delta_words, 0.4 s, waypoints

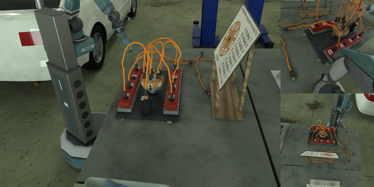R -117 659 1554, 15 87 47, 29 42 -86, 17, tips 15 24 124, 15 69 126, 6 44 74. Base. Camera 1660, -4 55 84, 100 7 0

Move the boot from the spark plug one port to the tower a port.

R left 8 down 35 near 116 tipnear 11 cw 16 tipright 19 close 1t500500500i500500500m500500500 B500500500
